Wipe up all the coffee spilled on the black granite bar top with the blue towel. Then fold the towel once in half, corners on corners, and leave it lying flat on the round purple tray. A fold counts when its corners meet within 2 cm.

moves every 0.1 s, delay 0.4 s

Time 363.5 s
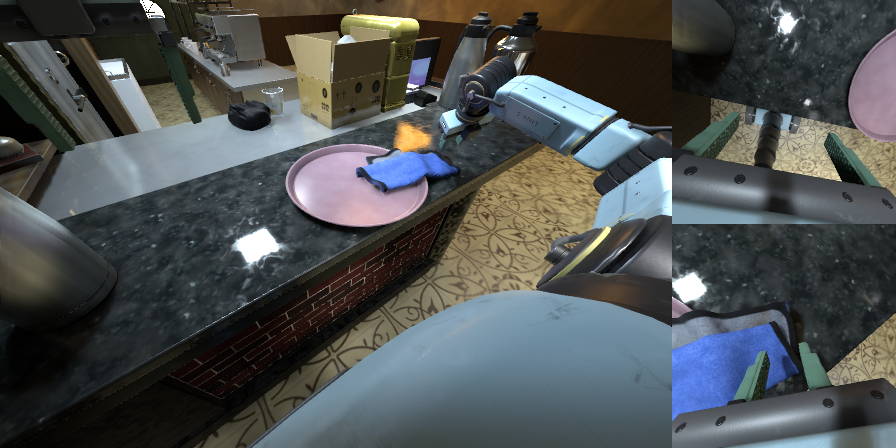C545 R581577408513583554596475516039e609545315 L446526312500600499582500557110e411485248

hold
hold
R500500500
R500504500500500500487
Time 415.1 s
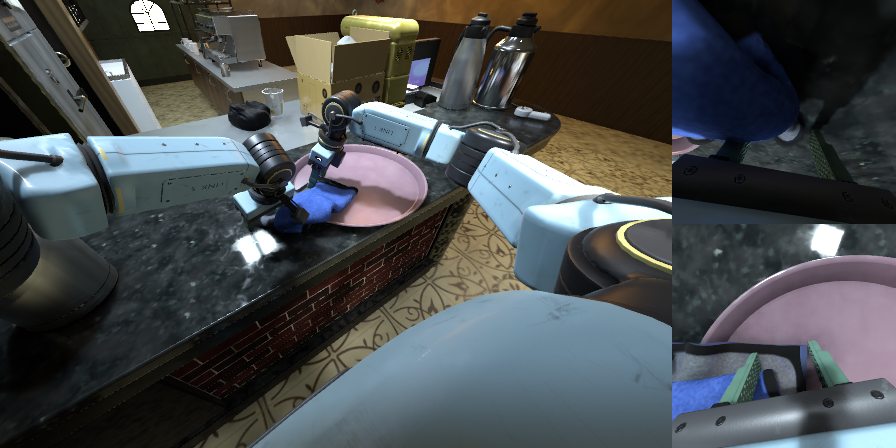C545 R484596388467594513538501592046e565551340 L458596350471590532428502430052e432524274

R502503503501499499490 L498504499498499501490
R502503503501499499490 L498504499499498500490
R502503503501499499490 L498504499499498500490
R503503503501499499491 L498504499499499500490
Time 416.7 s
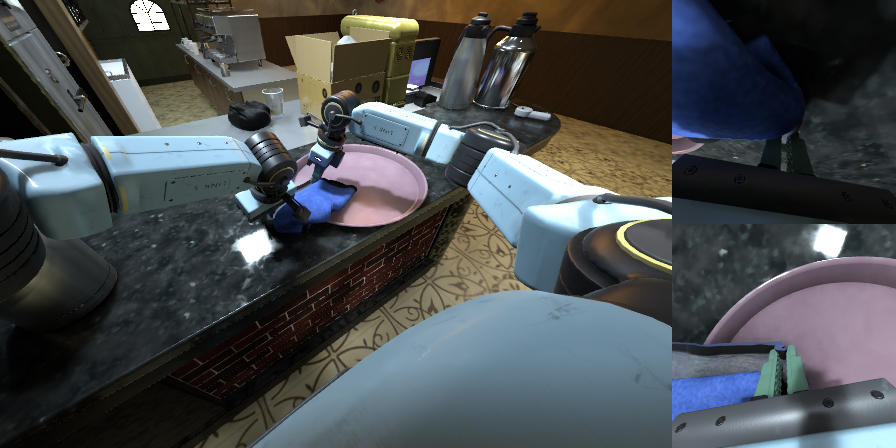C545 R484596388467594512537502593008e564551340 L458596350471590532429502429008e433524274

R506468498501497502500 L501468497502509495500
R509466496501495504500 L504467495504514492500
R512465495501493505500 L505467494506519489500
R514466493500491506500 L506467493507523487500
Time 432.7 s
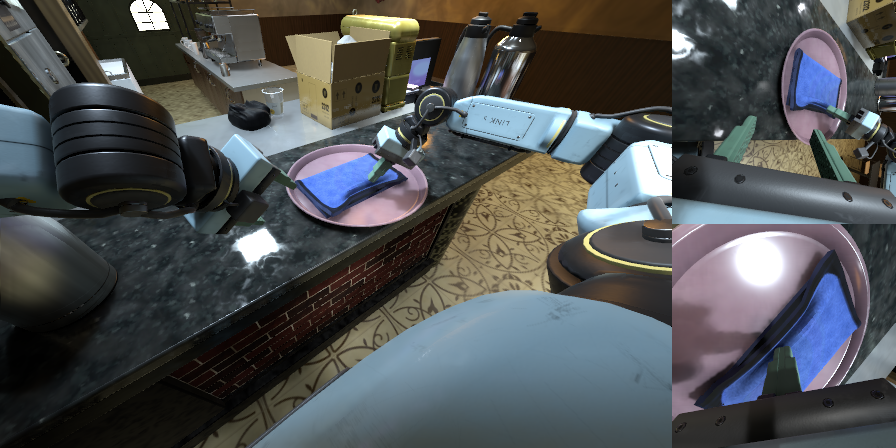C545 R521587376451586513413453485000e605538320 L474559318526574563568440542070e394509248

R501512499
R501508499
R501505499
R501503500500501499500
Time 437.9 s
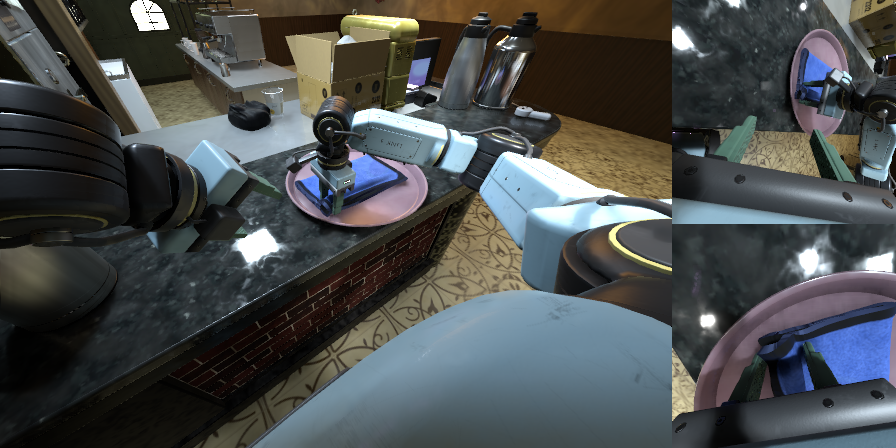C545 R495595361494600508443491582047e570552338 L472557313526574562569441542070e391508244

R508480505
R505489503
R502497501
hold
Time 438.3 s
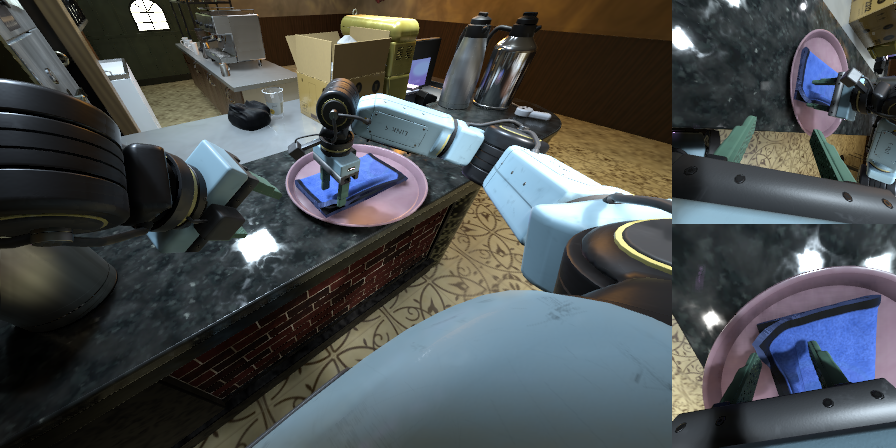C545 R498586363494600507443491582060e572548339 L472557313526574562569441542070e391508244

hold
hold
hold
R506500506500500499497
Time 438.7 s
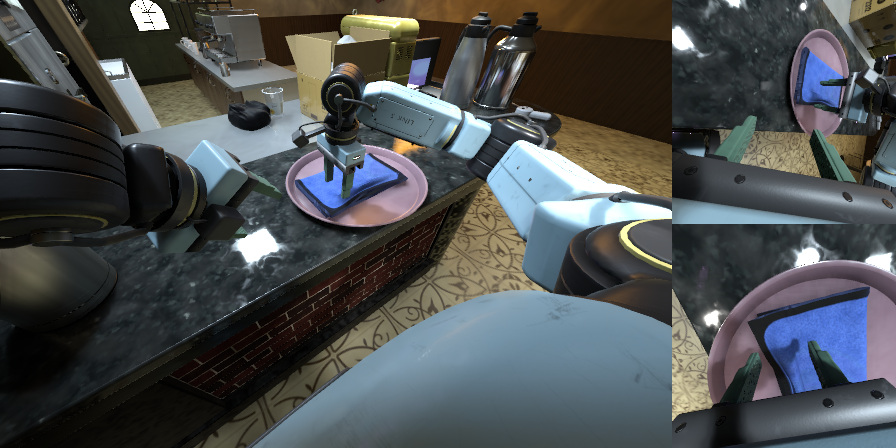C545 R500584363495600507443491582060e573547339 L472557313526574562569441542070e391508244

R513501512499500499491
R522502519497500498500
R529503525497500498495
R530504526497500498500
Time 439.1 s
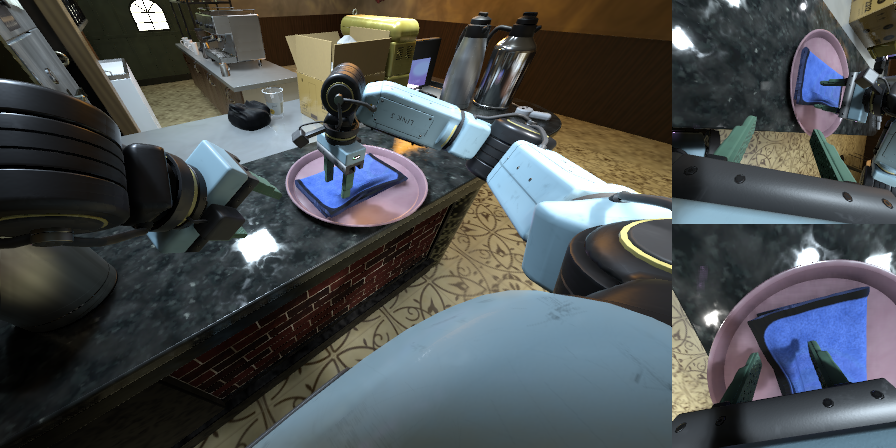C545 R500584364495600507443491582060e573547339 L472557313526574562569441542070e391508244

R529505525497500497500
R524510520498500498500
R517515514499500499500
R510517508
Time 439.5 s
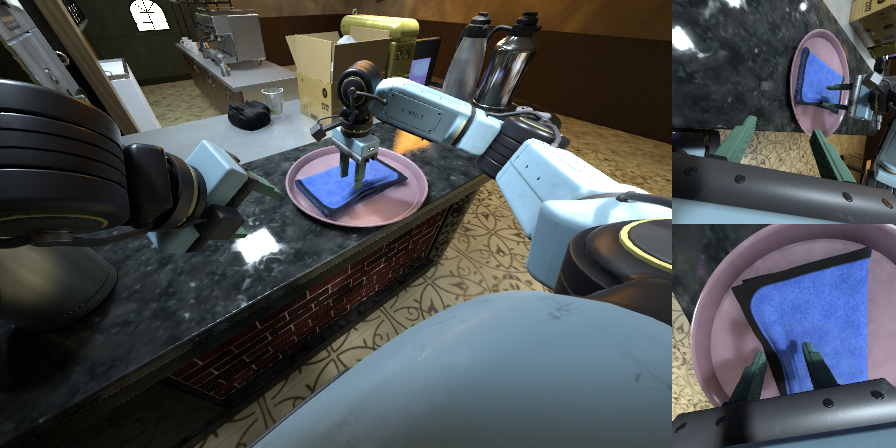C545 R512585374498600503443497582046e577545337 L472557313526574562569441542070e391508244

R505515504
R502513501
R500511500
R500507500
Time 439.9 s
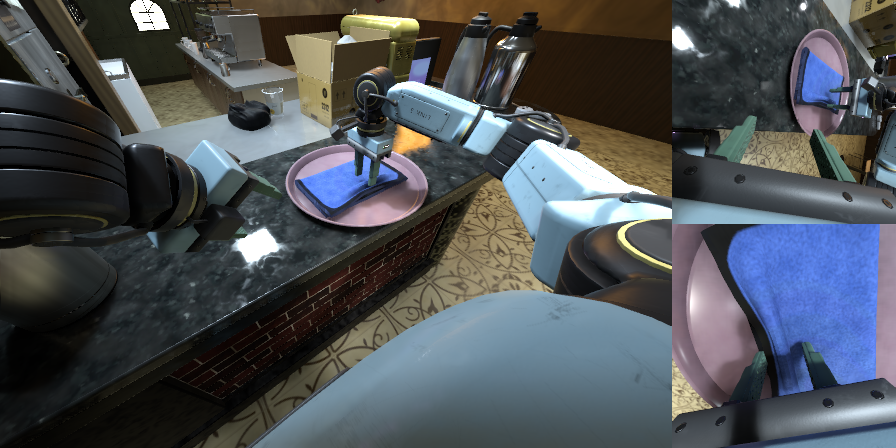C545 R520591381500600500443500582046e579546336 L472557313526574562569441542070e391508244

R500503500500500500504
R501503499
R501503498500500500508
R502502497
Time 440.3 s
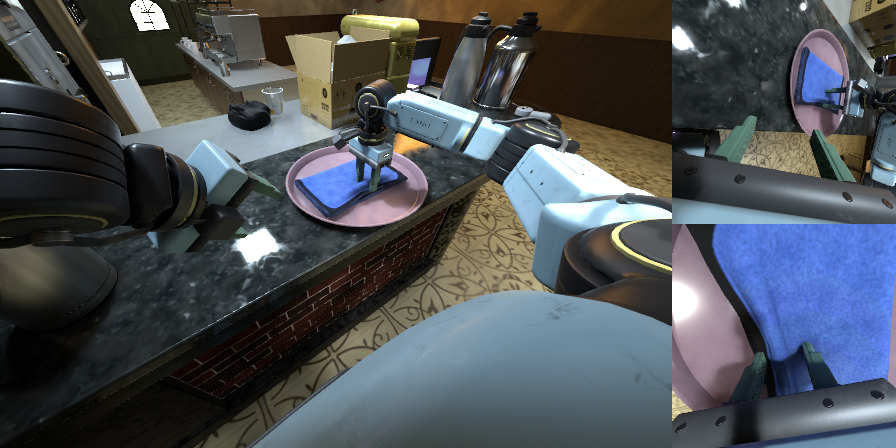C545 R520595381500600501443500582046e580547336 L472557313526574562569441542070e391508244

R502502496499500500507
R503502496
R503502496500500499505
R503502496
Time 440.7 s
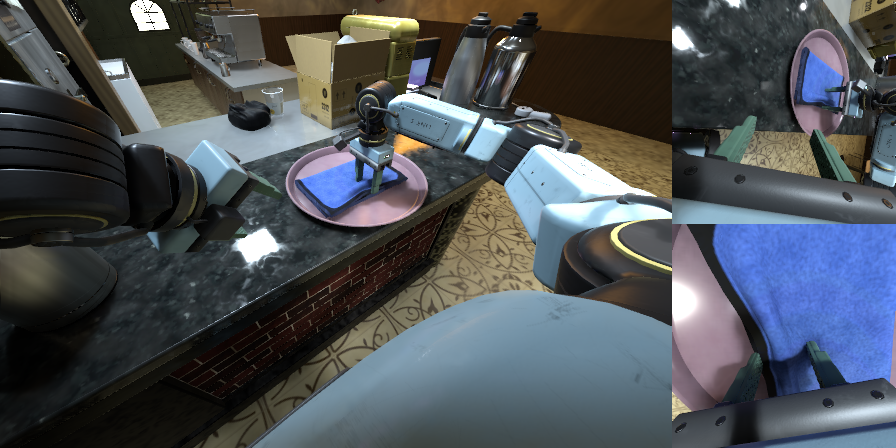C545 R520595381500600501443499582057e580547336 L472557313526574562569441542070e391508244

R502501497
R501499498499500500500
R501496498
R502488496
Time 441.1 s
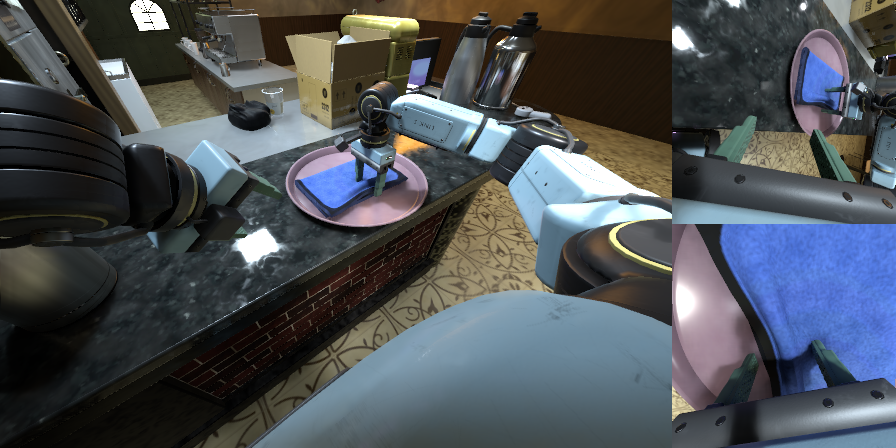C545 R521595379500600501443499582069e582547335 L472557313526574562569441542070e391508244

R503480495
R504473493
R506467492
R507465490
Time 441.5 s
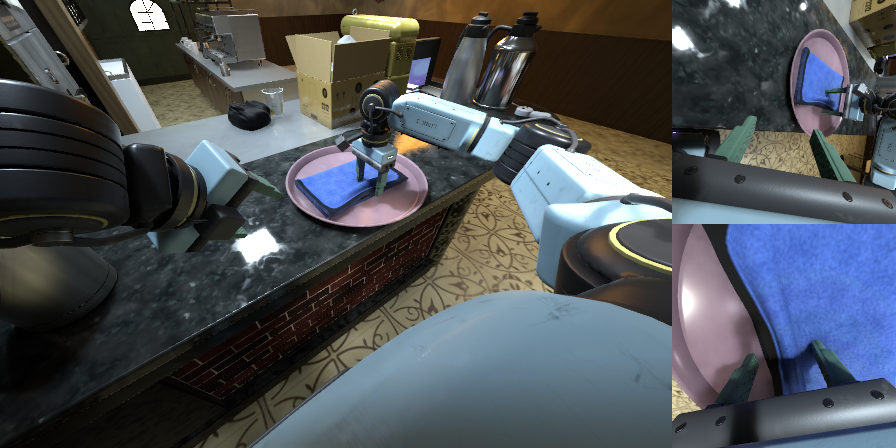C545 R522593378500600501443500582069e583546334 L472558313526574562569441542070e391508244

R507466490
R505473492
R503482495
R501491498
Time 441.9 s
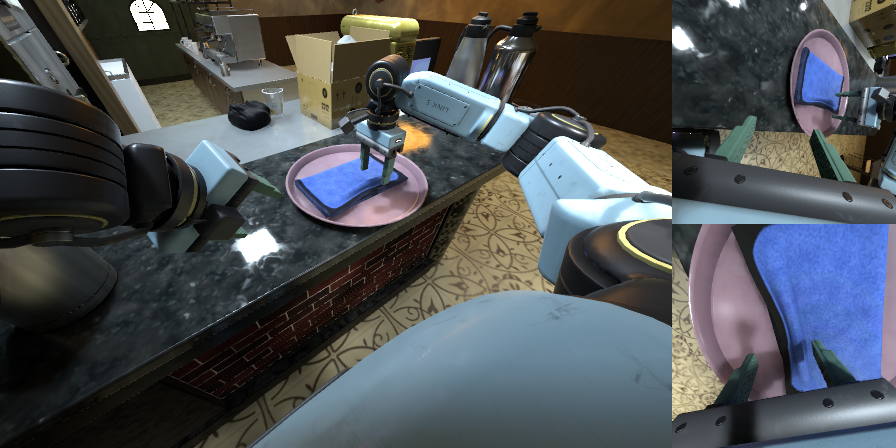C545 R524579375500600501443500582069e585542334 L472557313526574562569441542070e391508244

hold
hold
hold
R504496499501498500500
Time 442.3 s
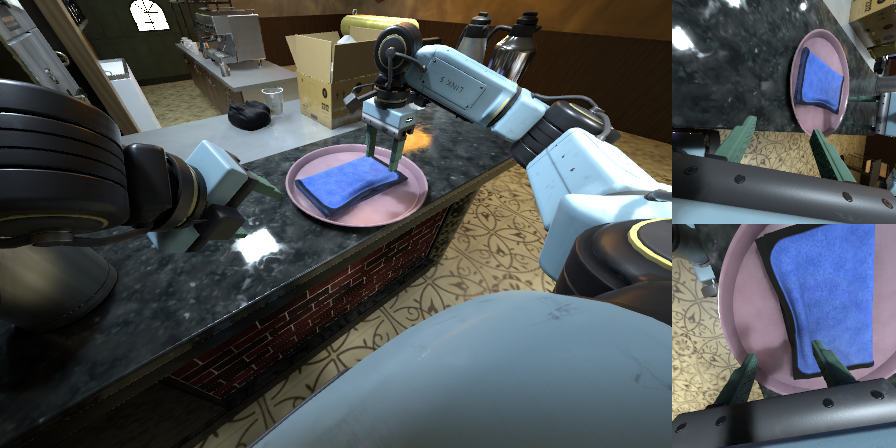C545 R526571372500600500443500582069e586539334 L472557313526574562569441542070e391508244

R510490497502497500500
R519482494504495501500
R526476493506492501500
R531472491507490501500
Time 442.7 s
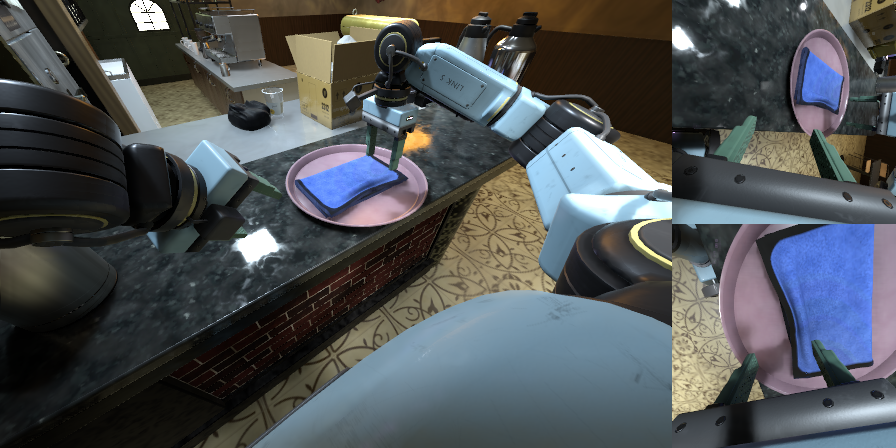C545 R527570372500600501442499581069e587539334 L472558313526574562568441542070e391508244

R533469490507490502500
R534468490507490502500
R534468491508489501500
R531470491507490501500
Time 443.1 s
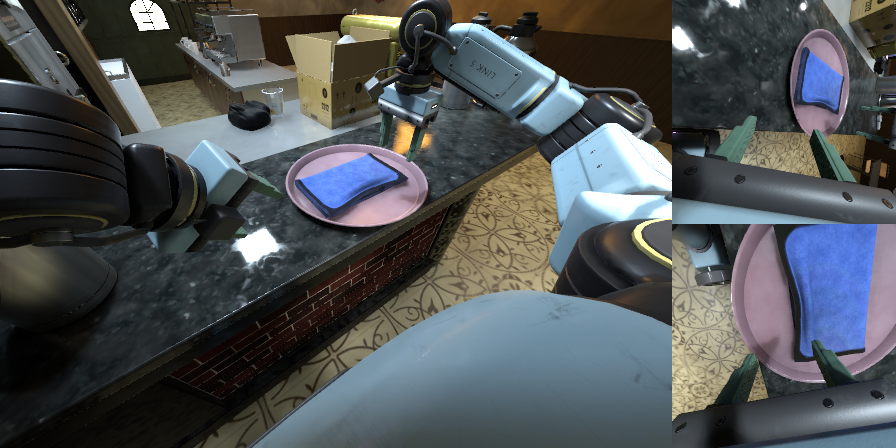C545 R537560369498600509433492574069e597535328 L472557313526574562569441542070e391508244

R528473492506491501500
R521481494504494501500
R513488497503496500500
R506494499
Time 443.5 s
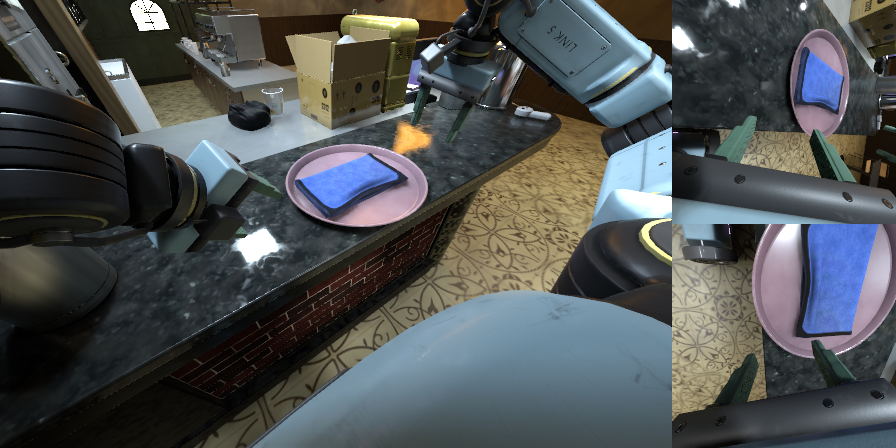C545 R551546365493598520423482561069e609529317 L472557313526574562569441542070e391508244

hold
hold
hold
hold
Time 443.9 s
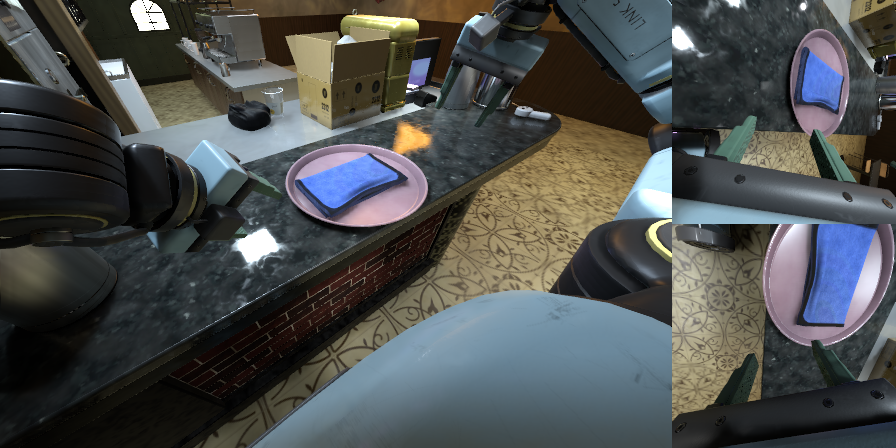C545 R558540364491597524419479555069e613528312 L472557313526574562569441542070e391508244

hold
R500500500
hold
hold
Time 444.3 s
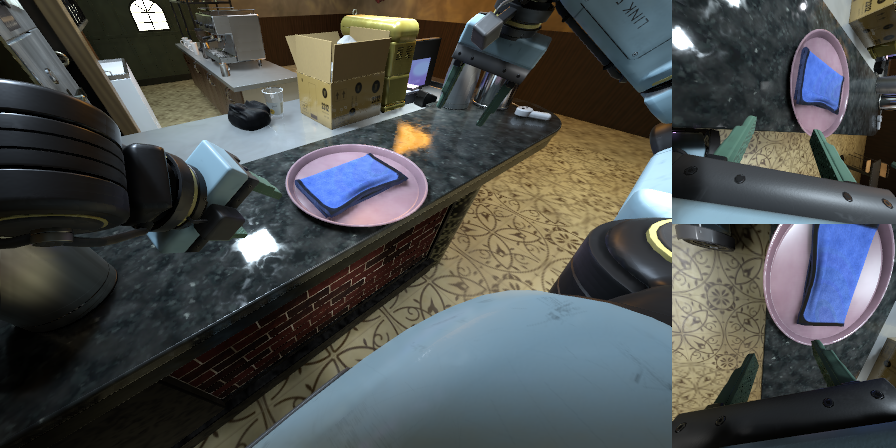C545 R558540364492597524419479555069e613528312 L472557313526574562569441542070e391508244

hold
hold
hold
hold
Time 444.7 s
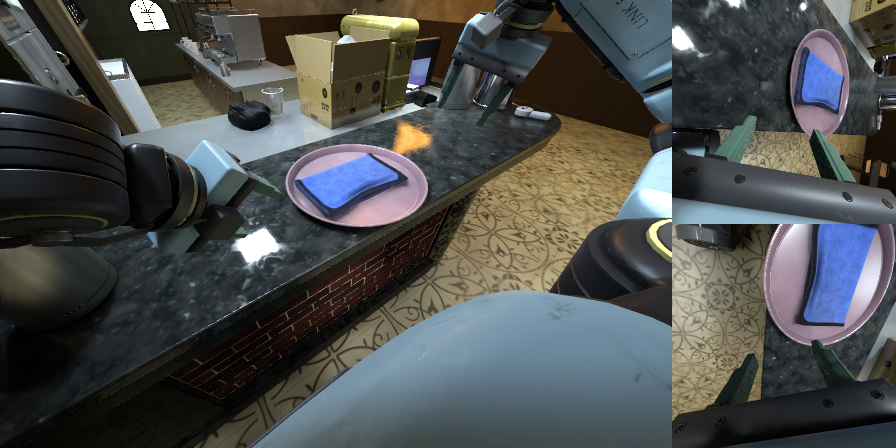C545 R558540364492597524419479555069e613528312 L472557313526574562569441542070e391508244

hold
hold
hold
hold
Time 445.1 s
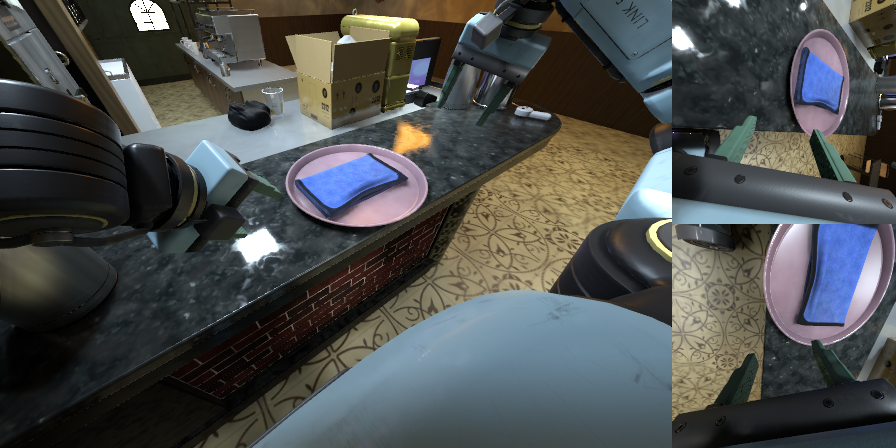C545 R558540364492597524419479555069e613528312 L472557313526574562569441542070e391508244

hold
hold
hold
hold
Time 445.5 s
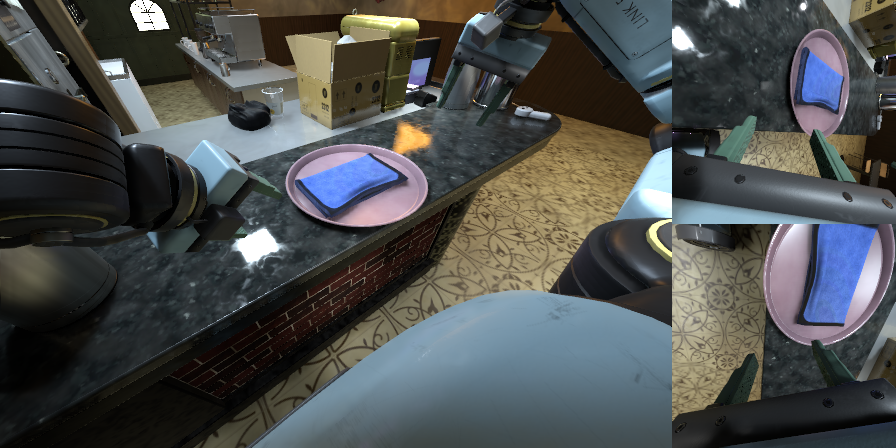C545 R558540364492597524419479555069e613528312 L472557313526574562569441542070e391508244

done
